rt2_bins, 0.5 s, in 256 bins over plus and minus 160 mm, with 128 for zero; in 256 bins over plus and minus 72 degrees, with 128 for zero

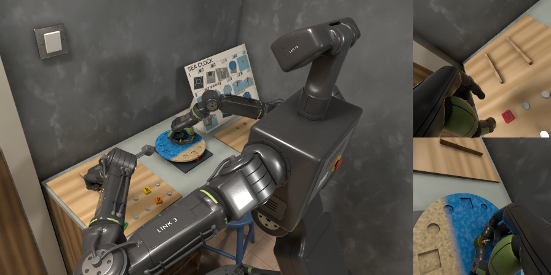R 502 -100 36, 0 0 -100, 72 69 0, 6, tips 17 32 106, 18 61 108, 7 45 63, -10 43 56, -22 41 51. L 433 296 117, 0 -1 -100, -100 6 0, 21, tips 15 -22 125, 15 -71 126, 7 -44 74, -10 -40 66, -22 -39 59. Base. Camera -164 679 864, 45 -65 -61, -77 -63 9

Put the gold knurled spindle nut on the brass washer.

0 127 127 128 128 128 27 255 128 128 128 128 128 128 128 128 128 128 128 128 128 128 128 128 128 128 128 128 128 201 128 128 128 128 128 128 128 128 128 128 128 128 128 128 128 128 128 128
